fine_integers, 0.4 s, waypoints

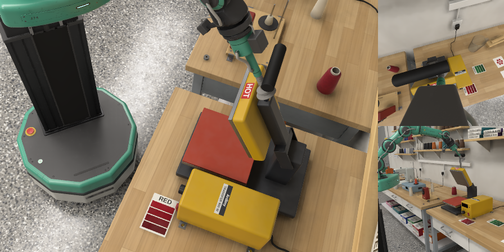R 657 384 449, 50 32 -80, 54 -84 0, 40. Camera 1022 -45 1206, -41 27 -87, 42 90 8
65696,38434,44880,-27095,-7967,-9016,4000

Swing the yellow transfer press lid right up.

66330,38959,45258,-27125,-7930,-9014,4000
